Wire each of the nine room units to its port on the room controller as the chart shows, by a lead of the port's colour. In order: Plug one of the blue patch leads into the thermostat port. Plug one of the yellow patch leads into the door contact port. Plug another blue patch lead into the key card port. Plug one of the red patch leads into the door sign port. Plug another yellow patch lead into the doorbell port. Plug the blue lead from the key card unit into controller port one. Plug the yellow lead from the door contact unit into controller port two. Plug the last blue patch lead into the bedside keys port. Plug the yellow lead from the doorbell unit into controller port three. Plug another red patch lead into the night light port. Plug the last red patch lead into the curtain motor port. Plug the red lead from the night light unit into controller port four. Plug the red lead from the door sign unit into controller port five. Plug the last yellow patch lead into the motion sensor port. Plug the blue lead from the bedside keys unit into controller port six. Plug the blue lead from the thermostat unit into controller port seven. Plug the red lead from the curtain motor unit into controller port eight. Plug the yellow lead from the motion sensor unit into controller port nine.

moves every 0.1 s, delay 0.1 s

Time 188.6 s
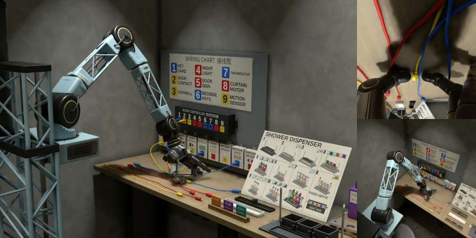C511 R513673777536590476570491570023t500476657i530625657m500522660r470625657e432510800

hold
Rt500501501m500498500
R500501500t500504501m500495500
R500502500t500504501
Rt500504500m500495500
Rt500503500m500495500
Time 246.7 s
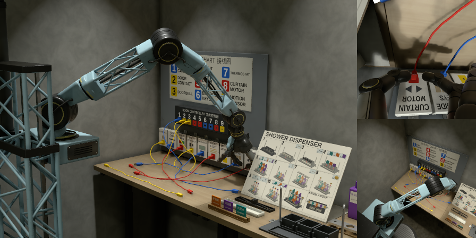C511 R573650773524591533430493571024t500475658i530625657m500522660r470620661e487510704

R442494500500497501500
R436500504500496501500r500503498
R434502506500495501500
R434501506500495501500r500505496
R435501506500495501500
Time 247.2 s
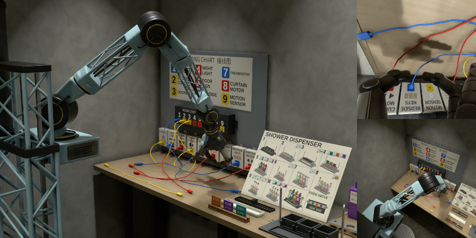C511 R543650775522591535425493566024t500475658i530625657m500522660r470623659e476495704

R434501508501495501500r500502498
R435502508501495502500r500502498
R436502510500494502500
R436502515500492501500
R436502519501491501500
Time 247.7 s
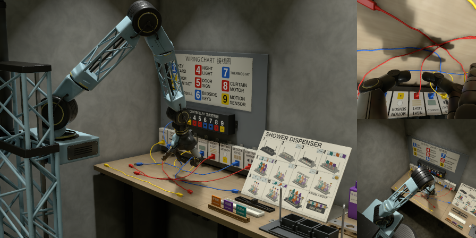C511 R508651781517591538419492558024t500475658i530625657m500523660r470623659e467486709

R439503521501490502500
R442504525501489502500
R443504531501488502500
R446504536501486502500
R450504541501484503500e505508525
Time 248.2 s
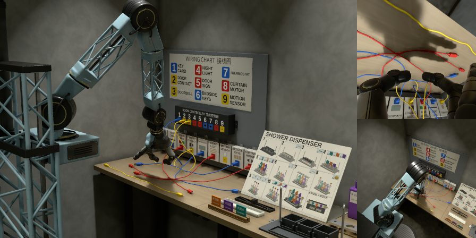C511 R476653796507591542409489540024t500475658i530625657m500523660r470623659e464484722

R454505545501483503500e508512526
R458506548501483503500
R459506550501482503500
R461506551502481502500
R464507548502482502500
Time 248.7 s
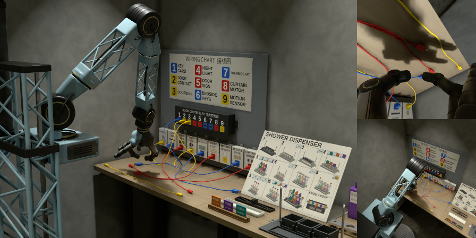C511 R453656822490590542401485508024t500475658i530625657m500523660r470623659e467491740

R468509542501485502500
R477511530500490502500
R488514515500495501500
R497512504
R500506500
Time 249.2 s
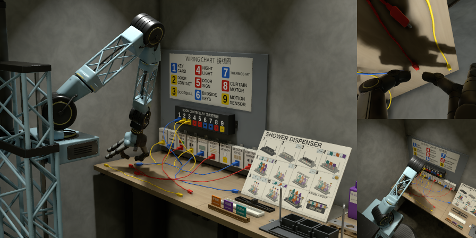C511 R442663835481590540402483492024t500475658i530625657m500523660r470623659e469500752

hold
hold
R503507497
R505514494
R505517494
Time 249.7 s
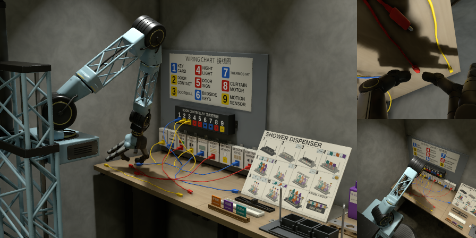C511 R443666834481589540402483492024t500475658i530625657m500523660r470623659e471502752

R502516496
R497513496
R494509494
R487505488500500500500
R483500485
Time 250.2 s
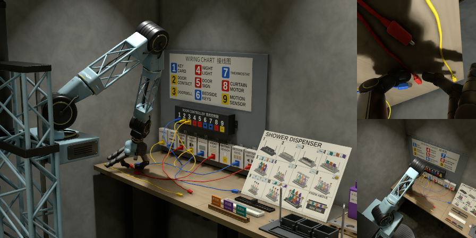C511 R441671830481589541402483492023t500476658i530625657m500523660r470623659e473506755

R484491487
R491482493
R497477498
R500480500
R501488500
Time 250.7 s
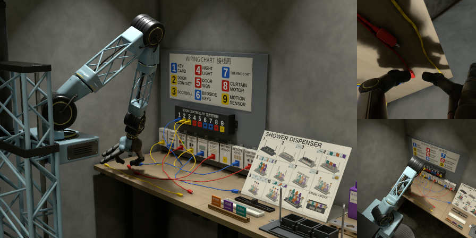C511 R437663827481589541402483492024t500476658i530625657m500523660r470623659e468498751

hold
hold
hold
R498496502500497500500
R496491505500494499500
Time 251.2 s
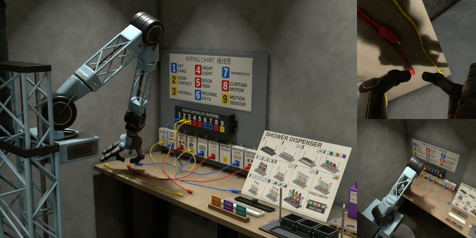C511 R437661827480589540402483489024t500476658i530625657m500523660r470623659e468497749

R493486508501491498500
R491484510501488498500
R495489514501485498500
R500498517501483497500e508510503
R505510518501484497500
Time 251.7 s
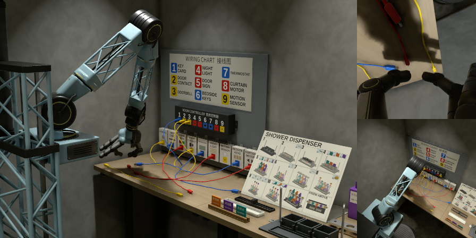C511 R434656833475590536406487467024t500476658i530625657m500523660r470623659e468496748

R508517516501487498500
R509516512501491499500
R507510508501494499500
R502504504
hold
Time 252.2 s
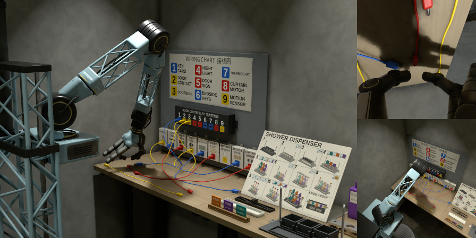C511 R437663839472590533412490453024t500476658i530625657m500523660r470623659e475506751

R500500500500500500500
hold
hold
R501504497500503500500
R502508494500505500500
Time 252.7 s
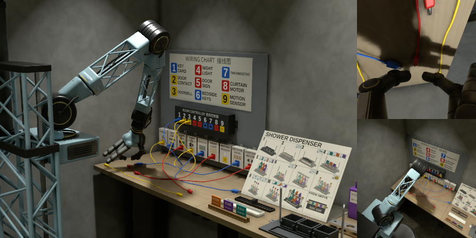C511 R438663839472590533412490454024t500476658i530625657m500523660r470623659e475506752

R502511492500507500500
R503513491500507500500
R502513493500505500500
R501512496500503500500
R501511499
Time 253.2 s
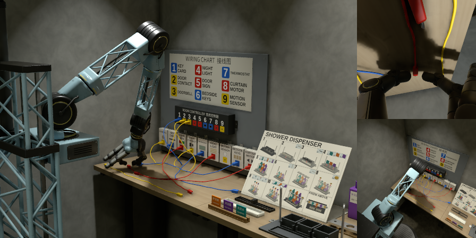C511 R439670835475590536408490463024t500476658i530625657m500523660r470623659e474507755

R500509500
R500505500
hold
hold
hold
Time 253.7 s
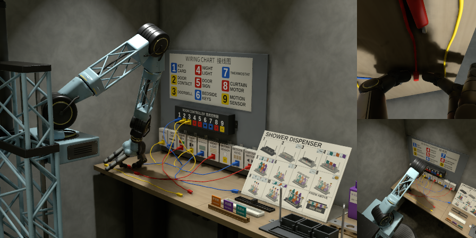C511 R439672835476590536408490463023t500476658i530625657m500523660r470623659e474509757

Rt500503500m500496500r500502498
Rt500505500m500495500
Rm500495500
Rt500504500m500495500
Rt500503500m500495500
Rt500503500m500495500
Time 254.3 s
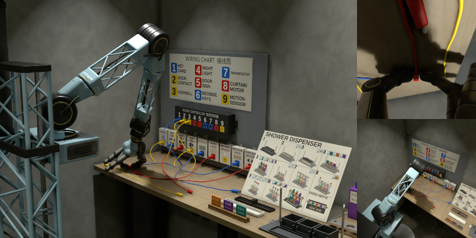C511 R439672835476590536408490463012t500481658i530625657m500516660r470622660e474509757

Rt500499500m500498499
R500501500t500501498i500497503m500496497r500500499
Ri500492506r500496503
Rt500502499i500492507m500496498r500495504
Ri500492506r500497502
Ri500492506m500497499
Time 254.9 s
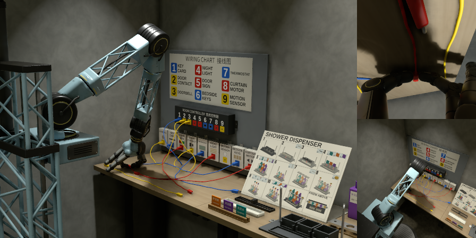C511 R439672835476590536408490463010t500481657i530618663m500515660r470613666e474509757

Ri500496503r500503498
R500496500t500503499i500497502m500494498
R500488500t500506498i500497502m500490495r500504497
R501479494500503500500t500508496i500495503m500487493r500499500
R502474485500508500500i500493504r500496502
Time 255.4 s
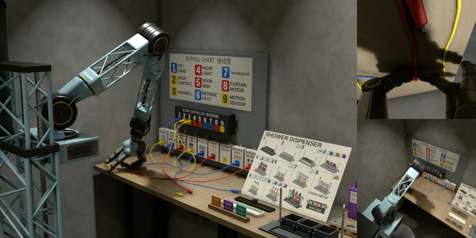C511 R439669835476590536407490463009t500482657i530611668m500514660r470614666e473505754

R503472477500513500500i500492505m500487493r500494504
R506473473500515500500t500510496i500492505m500484492r500492505
R511473474499517501500t500511494i500493504m500482489r500492505
R517473478499518502500t500513493i500496502m500480488r500493504
R523473483499519504500t500514492m500477486r500495503
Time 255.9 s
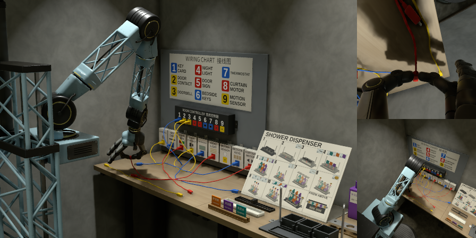C511 R443654823486590541401489489008t500482657i530600674m500513659r470604672e463488741

R530473488500520505500t500516491i500498501m500475484r500496502
R534472491500521505500t500517490m500474482
R535472492500521505500i500498501
R535472493501521505500r500498501
R537472493502522505500
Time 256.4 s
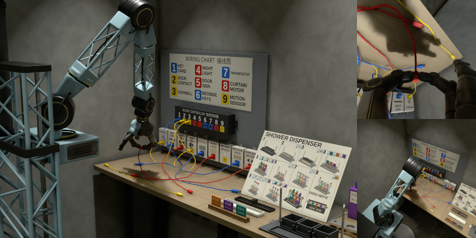C511 R460639817494589544406481527007t500483657i530597676m500513659r470599675e458479723

R537471494502522505500
R537471495502521505500
R539472497503521505500
R542472501503522504500e485489492
R544476510503520503500e487492506
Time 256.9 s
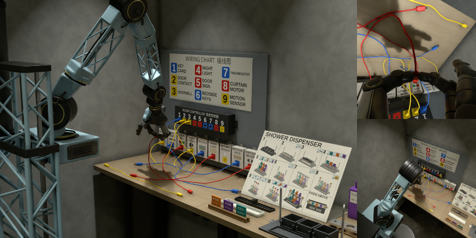C511 R483622814506587549429469563007t500483657i530597676m500513659r470597676e451473712

R546480524503516502500e495499519
R543488533502510502500
R535495538
R525500533500501499500
R518501523500501499500
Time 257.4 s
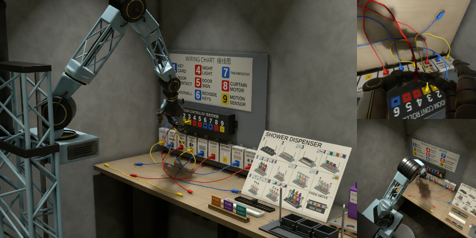C511 R502616829511586550441465573007t500483657i530597676m500513659r470597676e454476724

R511500512
Rt500515491i500499500m500476484r500499500
R500500501t500512493i500497501m500480488r500497501
Rt500509495i500496502m500485492r500496502
Rt500507496i500496501m500488494r500496501
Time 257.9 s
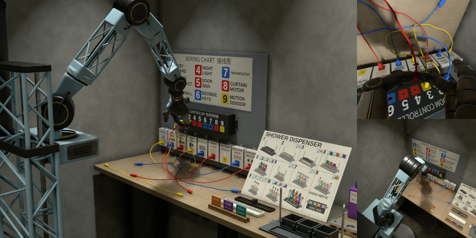C511 R506617833512586550442466573007t500483657i530595676m500513659r470595676e455477727

Ri500516491r500516491
Ri500517491r500517491
Ri500517490r500517490
Ri500516489r500516489
Ri500515488r500515488
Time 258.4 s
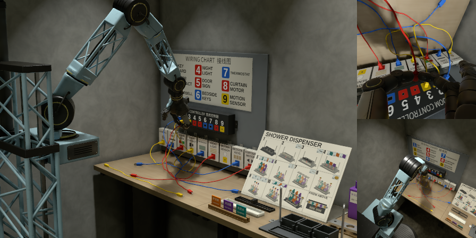C511 R506617833512586550441466573008t500482657i530611667m500513660r470611667e455477727

Ri500512490r500512490
hold
Rr500506495
hold
hold
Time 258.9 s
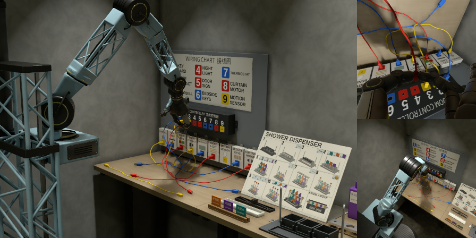C511 R506617833512586550441466573008t500482657i530625656m500513660r470625656e455477727

R506499504
R511499509500499500500
R515500512
R517499512500499500500
R516498512
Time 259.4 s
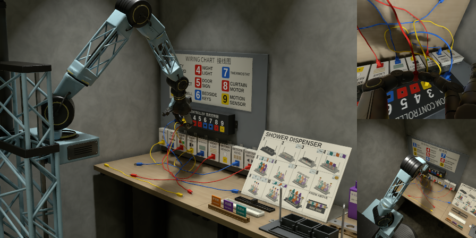C511 R511616837511586550441466573008t500482657i530626656m500513660r470627655e458480730

R514499511500499499500
R511499509
R508499506
R504500503501501499500
R502501503502502498500
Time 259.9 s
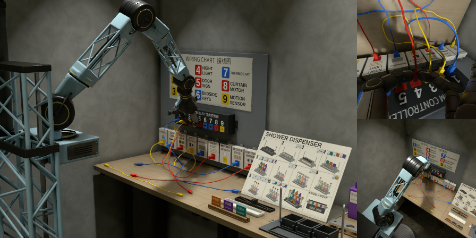C511 R517616842512586550440466572008t500482657i530626656m500513660r470627654e460483732

R502499502500502500500
R503499502498501503500r500499501
R503499503499500502500r500498502
R504500503500499500500r500497503
Rr500496503
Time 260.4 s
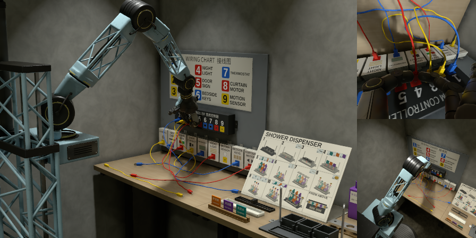C511 R517616842511586550439466572008t500482657i530626656m500513660r470627655e461484732

R503500502500501500500
Rr500497502
hold
hold
R503501503
R504502504
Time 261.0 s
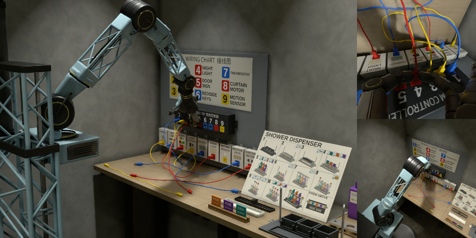C511 R518616843511585551438466571008t500482657i530626656m500513660r470626655e461484732

R504502504
R504502504r500498502
Rr500495506
hold
hold
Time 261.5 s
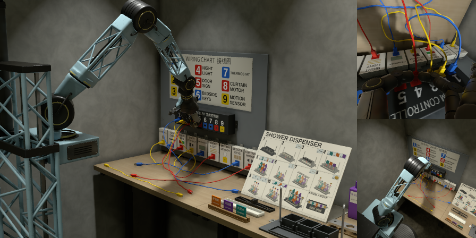C511 R518616843511585551438466570008t500482657i530626656m500513659r470626655e462484731

R502501502t500504498m500494497r500498502
R501501501t500501500m500499500r500501498
R501502501t500499500m500501500
R501501501r500500499
Rt500499500r500499501
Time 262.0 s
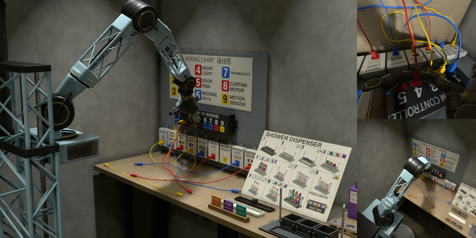C511 R518616843511585551438466571011t500481657i530626656m500515660r470626655e462484731

R501501500t500499500m500500499
R499502499499500500500t500495500m500505499r500499501
R497501498500498500500t500492501i500500501m500508500r500498502
R496501497500497499500t500494500r500500501
R495501497501496499500t500498500m500503500r500499501
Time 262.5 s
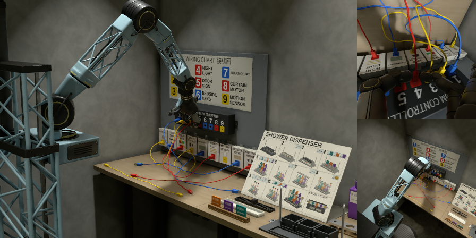C511 R517617842511585552436466569024t500474658i530626656m500522660r470626655e463484730

R494501497501495499500t500501500
R496502496502495498500
R495502497502495498500
R496501496501496499500
R498500498
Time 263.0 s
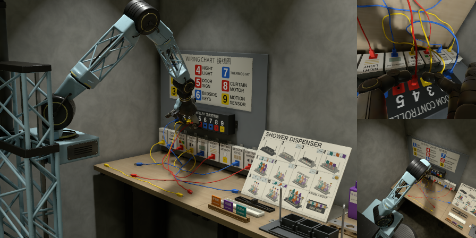C511 R514617841509583555429466562024t500475657i530623658m500522660r470625656e466486724

hold
hold
hold
Rt500502500m500499500
Rt500505500m500496500
hold
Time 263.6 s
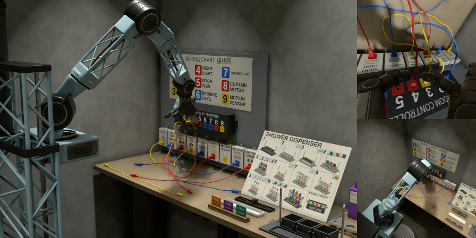C511 R514618840508583555429466562021t500477658i530623658m500521660r470625656e466486724

Rt500504500m500496500
Rt500503500m500496500
Rt500503500m500496500
Rt500503500m500496500
Rt500504500m500496500
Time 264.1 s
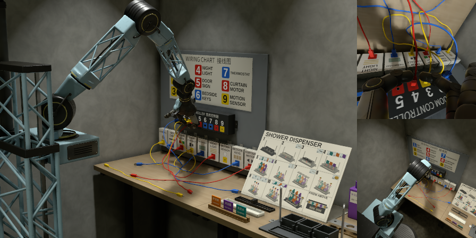C511 R514618840508583555429466562010t500482658i530623658m500515660r470625656e466486724

Rt500504500m500496501
Rt500504500m500496501
Rt500504500m500495500
Rt500504500m500495500
Rt500501499i500501499m500497499r500500501
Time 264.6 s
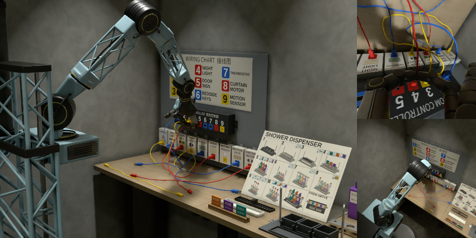C511 R514618840508583555429466562000t500487659i530623658m500509661r470625656e466486724

Rt500507495i500499501m500488493r500498503
Rt500512492i500495504m500481487r500493506
Rt500512492i500492507m500481487r500492507
Rt500510494i500492506m500485490r500491507
Rt500508496i500493505m500488493
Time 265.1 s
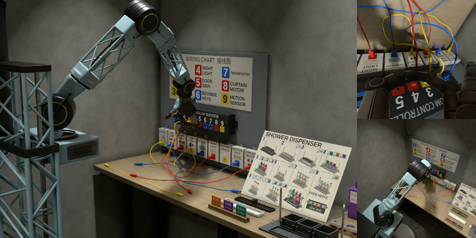C511 R514618840508583555429466562000t500487658i530616665m500508660r470614666e466486724

Rt500505497m500492496r500499500
Rt500503498m500495497r500505496
R502499501t500504498i500500499m500495497r500508494
R502500502i500502498r500510493
R502500502i500504497
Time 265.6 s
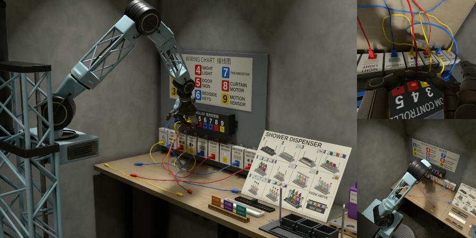C511 R514618840508583555429466562000t500487658i530613666m500508660r470615665e466486724

R503500503r500506495
R504499503i500503498
R505499503r500501499
R505500503r500499501
R506500503i500501499r500498501
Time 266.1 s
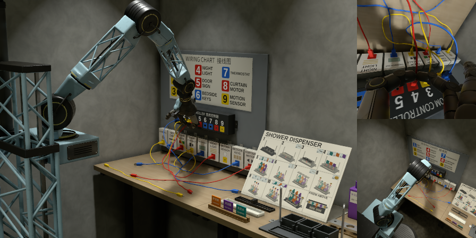C511 R514618841508583555429466562000t500487658i530616664m500509660r470619662e466487725

R506499504
R507499504
R507499505
R508499505
R509499506
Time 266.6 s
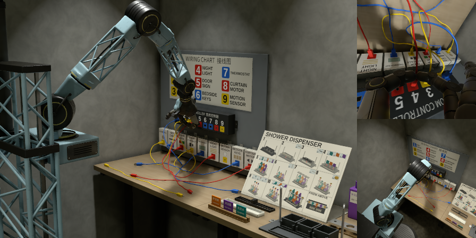C511 R514618841508583555429466562000t500487658i530617663m500509660r470617663e467487725

hold
hold
R508498505
hold
hold
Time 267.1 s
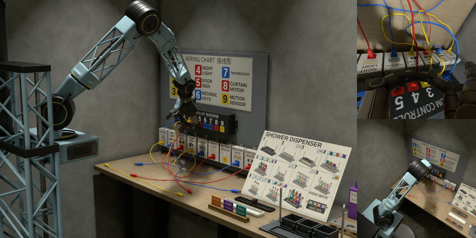C511 R515618841508583555429466562000t500487658i530617663m500509659r470617663e467487725

R508497505
R508497504
hold
R505500504
R506500505
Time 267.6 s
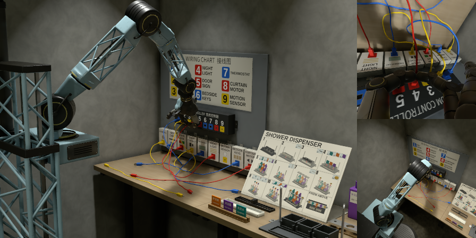C511 R516617841508583555429466562000t500487658i530617663m500509659r470617663e467487725

R506499505
R506499505
R506500506
hold
hold
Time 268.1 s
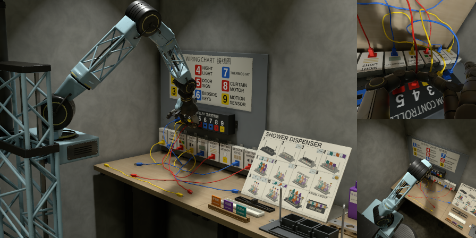C511 R516617841508583555429466562000t500487658i530617663m500509659r470617663e467487725

R502501503
R499501500t500500499i500502499m500499499r500502499
R498501499t500493500i500506496m500507500r500505496
R498500499t500489500i500507494m500513501r500507495
R498499498t500489500m500513501
R498498498t500493500m500508501
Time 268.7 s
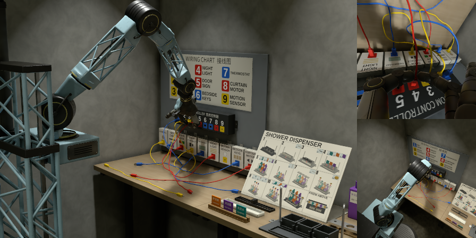C511 R515617841508583555429466562018t500478658i530623658m500519660r470624658e466486724

Rt500497500r500501499
hold
hold
R500500499
R499499498
R496494494
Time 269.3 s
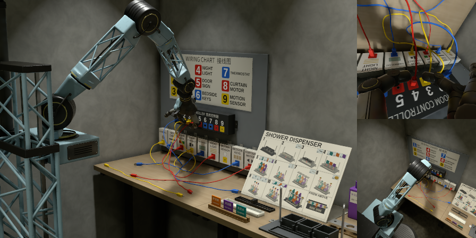C511 R514617840508583555429466562024t500475658i530624657m500522660r470625657e466486724

R492489488
R490482478498504502500
R492478470494509504500
R495478469491513507500e458470509
R498481470489516509500e460474516
